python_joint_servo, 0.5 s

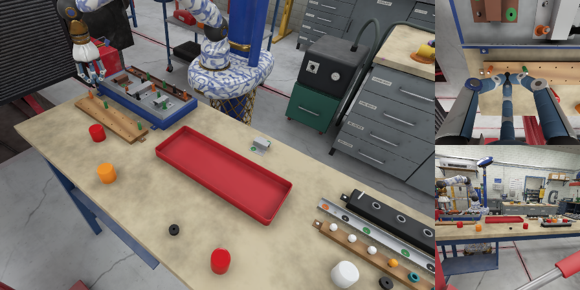R joints 7 41 -22 73 15 69 -89, 580 -190 79, -1 0 -100, 50 86 -1, 7, tips 0 -12 146, 10 5 146, -10 5 146. Torso joints 539. Base. Camera 999 682 611, -58 -39 -71, -60 80 5
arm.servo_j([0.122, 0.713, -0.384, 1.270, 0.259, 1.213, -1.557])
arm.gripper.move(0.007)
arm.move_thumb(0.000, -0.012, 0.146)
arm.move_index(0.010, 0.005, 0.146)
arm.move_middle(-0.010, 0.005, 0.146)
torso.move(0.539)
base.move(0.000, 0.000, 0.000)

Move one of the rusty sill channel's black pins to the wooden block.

arm.servo_j([0.134, 0.798, -0.355, 1.276, 0.280, 1.110, -1.556])
arm.gripper.move(0.000)
arm.move_thumb(0.000, 0.003, 0.138)
arm.move_index(-0.007, -0.005, 0.135)
arm.move_middle(0.008, -0.005, 0.134)
